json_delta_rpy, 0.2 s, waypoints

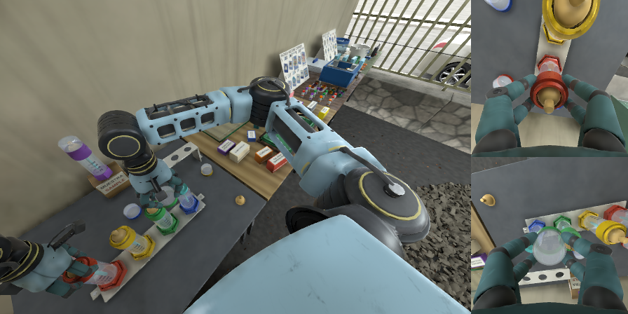R 401 -28 228, 0 0 -100, 0 100 0, 32, tips 19 -24 130, 19 24 130, -19 24 130, -19 -24 130. L 389 222 157, 0 0 -100, -93 -36 -1, 35, tips 19 25 131, 19 -26 131, -19 -26 131, -19 25 131. Base. Camera 113 -49 632, 51 -41 -76, -63 -78 0

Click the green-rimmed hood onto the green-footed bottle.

{"right": {"position": {"x": 24.5, "y": 52.3, "z": 10.0}, "rotation": {"roll": 0.1, "pitch": -0.1, "yaw": -0.4}, "grip": 0.16, "thumb": {"thumb_x": -0.5, "thumb_y": 14.0, "thumb_z": -4.0}, "index": {"index_x": 0.0, "index_y": -23.0, "index_z": -8.0}, "middle": {"middle_x": 0.0, "middle_y": -23.1, "middle_z": -8.1}, "ring": {"ring_x": 0.0, "ring_y": 22.9, "ring_z": -8.0}}, "left": {"position": {"x": 0.0, "y": 0.0, "z": -4.0}, "rotation": {"roll": -0.1, "pitch": 0.5, "yaw": -60.5}, "grip": 0.18, "thumb": {"thumb_x": 0.0, "thumb_y": -17.7, "thumb_z": -5.4}, "index": {"index_x": 0.0, "index_y": 26.3, "index_z": -9.6}, "middle": {"middle_x": 0.0, "middle_y": 26.3, "middle_z": -9.7}, "ring": {"ring_x": 0.0, "ring_y": -24.7, "ring_z": -8.6}}}
